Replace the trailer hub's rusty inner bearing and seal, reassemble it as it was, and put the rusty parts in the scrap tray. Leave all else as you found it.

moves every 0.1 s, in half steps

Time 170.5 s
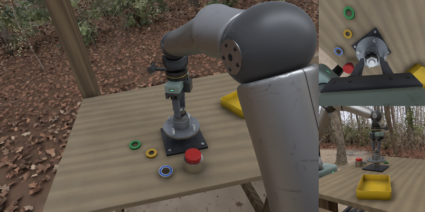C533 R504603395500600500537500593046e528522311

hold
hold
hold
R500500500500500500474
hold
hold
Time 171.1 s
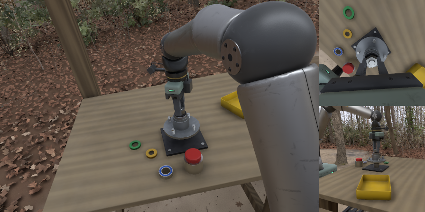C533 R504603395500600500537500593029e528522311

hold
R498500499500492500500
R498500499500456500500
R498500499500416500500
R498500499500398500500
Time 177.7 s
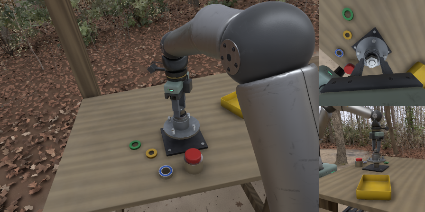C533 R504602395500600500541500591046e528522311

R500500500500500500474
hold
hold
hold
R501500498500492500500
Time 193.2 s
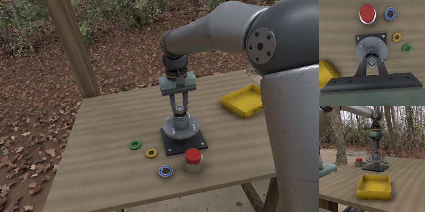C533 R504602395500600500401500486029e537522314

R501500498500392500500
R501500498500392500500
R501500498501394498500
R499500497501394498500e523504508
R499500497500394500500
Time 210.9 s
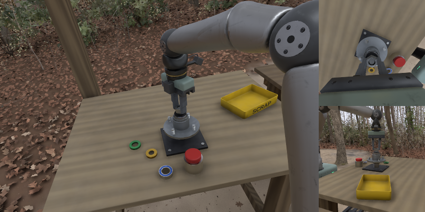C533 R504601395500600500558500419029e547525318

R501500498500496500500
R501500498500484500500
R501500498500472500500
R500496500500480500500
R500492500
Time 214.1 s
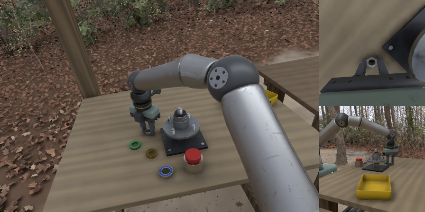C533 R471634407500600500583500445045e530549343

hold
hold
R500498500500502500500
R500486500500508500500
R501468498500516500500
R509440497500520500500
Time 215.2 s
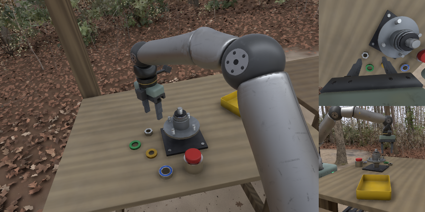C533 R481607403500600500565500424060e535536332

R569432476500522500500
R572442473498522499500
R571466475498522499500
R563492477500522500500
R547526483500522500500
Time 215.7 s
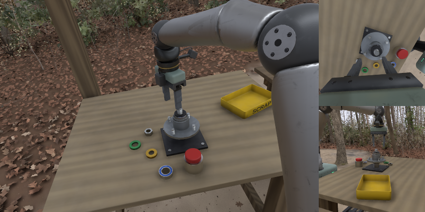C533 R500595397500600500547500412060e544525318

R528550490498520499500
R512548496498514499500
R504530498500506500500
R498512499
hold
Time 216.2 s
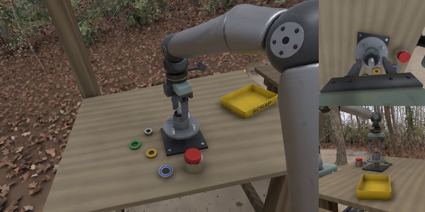C533 R504604395500600500537500407060e545524318

hold
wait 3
R499500502
hold
hold
hold
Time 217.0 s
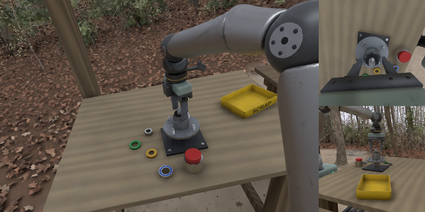C533 R503604395500600500538500407060e545525318

R500500500500500500467
hold
hold
hold
R500492500500502500500
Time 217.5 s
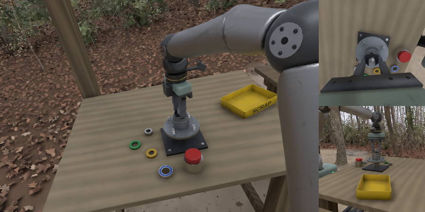C533 R503604395500600500537500407038e545525318

R500480500500506500500
R500464500500508500500
R502448501500508500500
R512450508500508500500
R531472518500508500500e514504507
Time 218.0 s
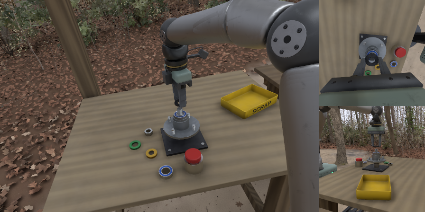C533 R505593397500600500531500405038e545523316

R549502532500508500500
R564528542500508500500
R567548544500508500500
R566562541500508500500
R559570538500508500500
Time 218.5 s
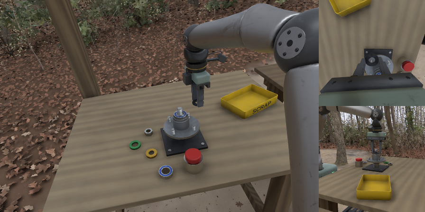C533 R522604407500600500523500403038e551528323

R554576535500508500500
R544580528501508498500
R535586523501510498500
R523584515500508500500
R513576509500508500500
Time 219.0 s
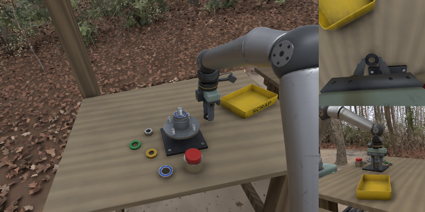C533 R532627414500600499515499401038e555536332

R505554503
R500532500
R501516498
hold
hold
R500502500500500500522
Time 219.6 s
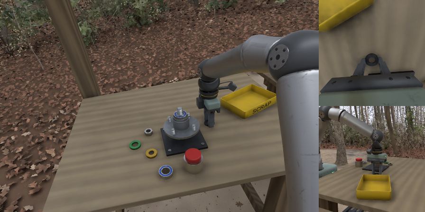C533 R532634414500600500514500401038e556539335

hold
hold
R500498500
R500496500
R500482500500504500500
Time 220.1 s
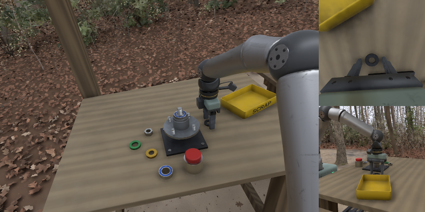C533 R532634414500600500514500401060e556539335

R498462499500508500500
R493436496502510501500
R487414491500510500500
R478408486500510500500
R467412481500510500500
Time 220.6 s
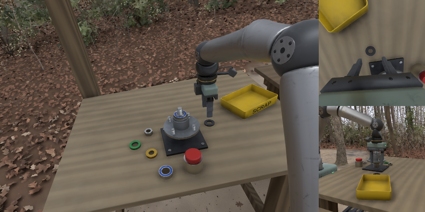C533 R530615412500600500505500400060e553533328

R458418473500510500500
R448426466500510500500
R438440459500508500500
R431454455497508501500
R430480454497510501500
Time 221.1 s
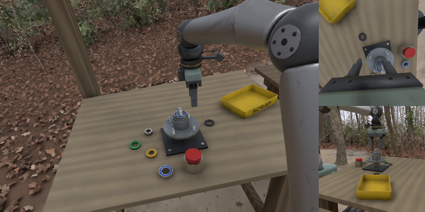C533 R514597402500600500496500400060e546525319

R436506458500510500500
R452532471500508500500
R472550484500508500500
R490546493500506500500
R498528496
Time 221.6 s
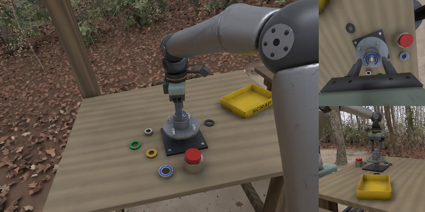C533 R503605395500600500488500401060e542524317

hold
hold
R500500500
hold
R500500500500500500467
hold
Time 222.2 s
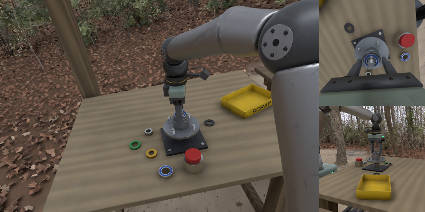C533 R503606395500600500488500401048e542524317

hold
R500500500
R500498500
R500486500500498500500
R500468500
R500444500500498500500
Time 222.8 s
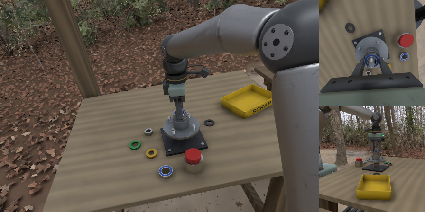C533 R504603395500600500489500401043e542524316

R498432499500496500500
R488446492
R472468484500498500500
R447498468500496500500
R429524456
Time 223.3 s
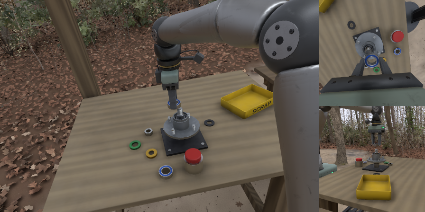C533 R497592391500600500492500400043e540522313

R419542452500496500500
R422550451
R424554452499498502500e480506508
R425556453499496502500
R428560457500496500500
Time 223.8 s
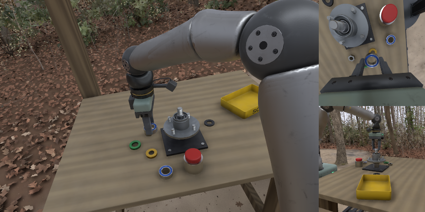C533 R476606378500600500495500400043e534523313

R429562456500498500500
R432566458500498500500
R437570461500496500500
R454570472
R472564484499498502500
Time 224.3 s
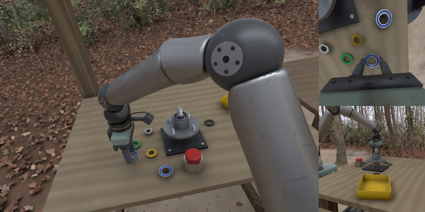C533 R458625368501600500498500400043e524528319

R488544492
R497524498
R500508500
R500502500
hold
hold
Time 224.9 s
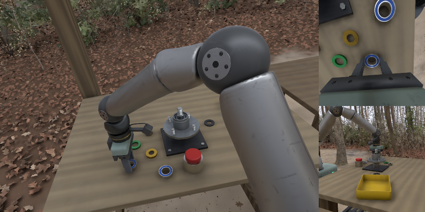C533 R457632367500600500498500400043e522530321

R500500500500500500517
hold
hold
hold
R502490501
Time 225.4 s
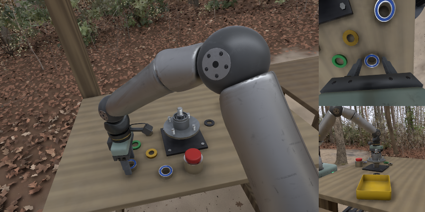C533 R457632367500600500498500400060e522530321

R502472501500502500500
R513450509
R535430520500504500500
R555426533
R566434541500504500500
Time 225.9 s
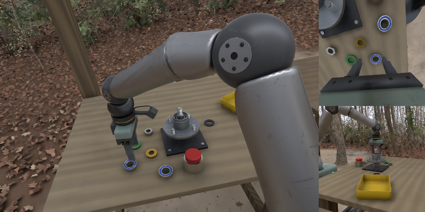C533 R464617371500600500496500400060e528525316

R575446547500504500518
R579452547500504500500
R581460551500504500500
R583466552500504500500
R585474553501504498500
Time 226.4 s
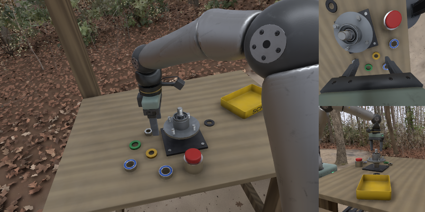C533 R483605383499600500492500400078e537522313

R588482553501504498500
R576498548498504499500
R556518534500504500500
R532540521
R514562507
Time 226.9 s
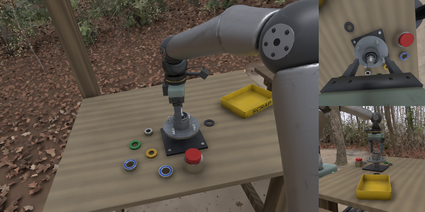C533 R503607395500600500489500401078e543524317

R502562501
R498540499
R498520499
hold
hold
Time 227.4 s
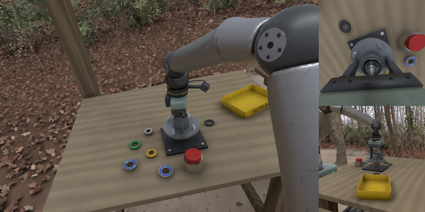C533 R504617395500600500489500401078e543526320

R500500500
hold
R500500500500500500460
R500500500500500500460
R500500500500500500460
R500500500498500499490
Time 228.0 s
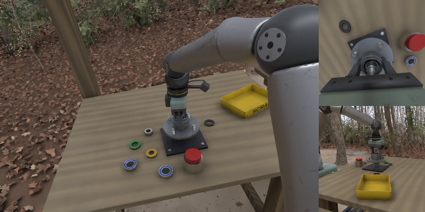C533 R504617395500600500489500401057e543526320

R500498500500506500490
R500494500500514500490
R500490500500522500500
R500484500500530500500
R500478500500530500500
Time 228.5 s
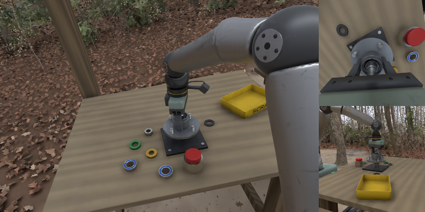C533 R504617395500600499474499404057e542526320

R500472500500530500500
R500468500502528501500
R501470498503524499500
R501484498501518498500
R500482500
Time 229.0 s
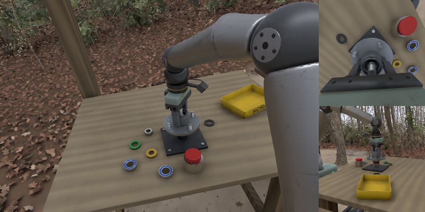C533 R504613395500600500451500413057e540525318

hold
hold
hold
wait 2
R501492498
hold
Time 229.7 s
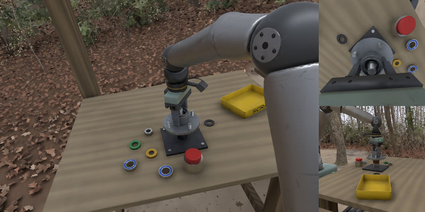C533 R504612395500600500451500413057e540525318

hold
hold
R499470497
R499446497
R501426498
R500420500
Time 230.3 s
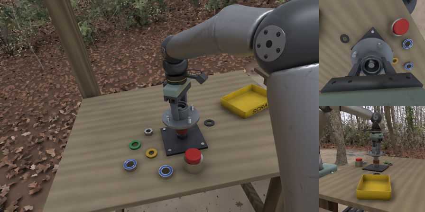C533 R504605395500600500451500413057e540523315

R500414500
R504418498
R520436494
R541460489
R569492483
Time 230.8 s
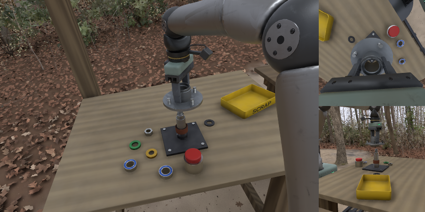C533 R508587394500600500451500413057e541520310

R590520475
R596538474
R590548475
R584558478e527494484
R576566478
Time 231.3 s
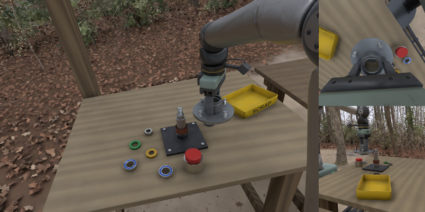C533 R530598388500600500451500413057e549517302

R567574482
R553580485
R535580490
R519572493
R505546496
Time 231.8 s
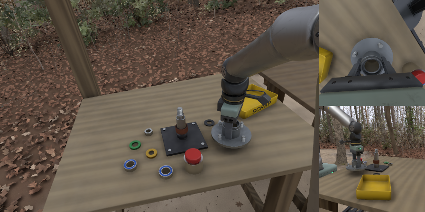C533 R545622384500600500451500413057e553519306

R501520498
R498502499
hold
hold
R500502500500500500521
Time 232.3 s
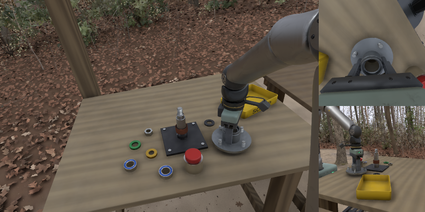C533 R546627384500600500451500413057e554520308

hold
hold
hold
R499490497
R500470500
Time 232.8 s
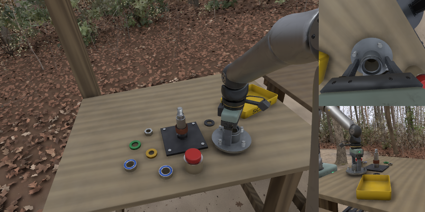C533 R545626384500600500451500413078e554520308

R497448501500498500500
R494434501500494500500
R475432505500490500500
R445440514500486500500
R418454523500482500500
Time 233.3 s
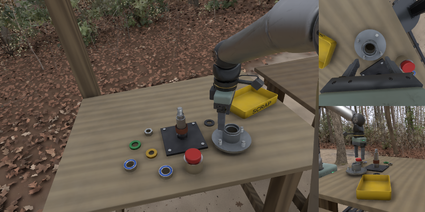C533 R537609386500600500459500409078e551517303

R407466525500482500500
R403478525500482500474
R400486525500482500500
R403498525499480502500
R413508524500480500500
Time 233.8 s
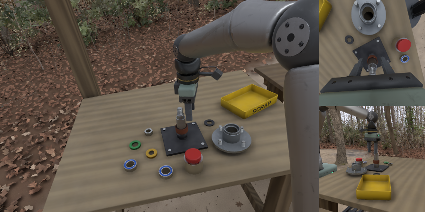C533 R510605393500600500477500403052e545521312

R437522516500482500500
R468540508500482500500
R491542503502486501500
R499532502
R501518498
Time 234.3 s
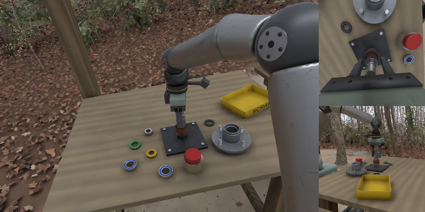C533 R504614395500600500488500401052e542525319

R503508499
hold
hold
hold
R500500500500500500473
hold
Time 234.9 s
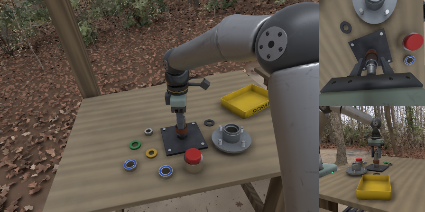C533 R504614395500600500488500401035e542525319

hold
hold
R500492500
R500478500498498499500
R500456500500496500500
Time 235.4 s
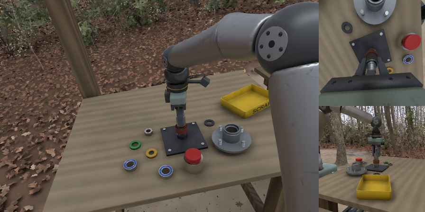C533 R504611395500600500489500401032e542525318

R498438499500496500500
R500426500
R500426500500498500500
R501432503500496500500
R502446511500496500500
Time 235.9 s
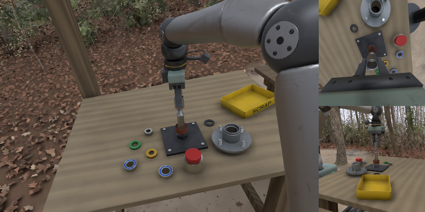C533 R504592396500600500492500400031e542523314

R505476532500496500500
R512510558
R516540575500498500500
R518558579500496500500
R516568575
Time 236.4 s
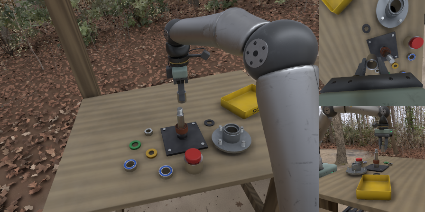C533 R508600413500600499495499400031e542532328

R513576571500498500500
R513582564502496501500
R513588556
R510586543502498501500
R505580525500496500500
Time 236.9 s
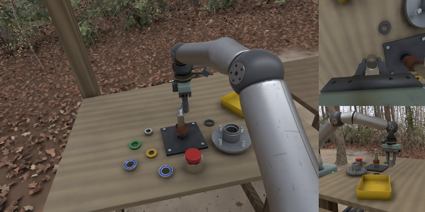C533 R511623428500600499498499400031e541548343

R504560512e506528520
R501538506e508514510
R500518500e503504502
hold
hold
hold
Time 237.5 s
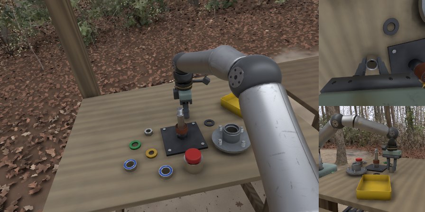C533 R511630429500600500499500400031e542552346

R500502500500500500521
R500502500
hold
hold
R500488500
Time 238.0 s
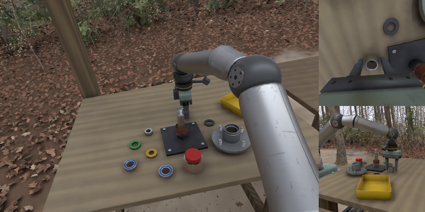C533 R511630429500600500499500400052e542552346

R500468500
R499442494499502494500
R498418484500504486500
R495406471500504478500
R492406454499504476500
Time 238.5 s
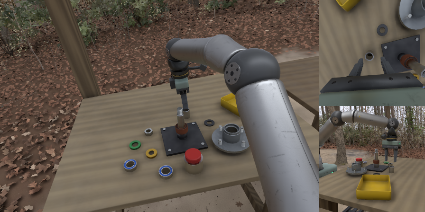C533 R511616427507600500497500400052e537546342

R491416441498504475508
R488422430499506473500
R487436422499506473500
R483450412496506473500
R486480419496506473500
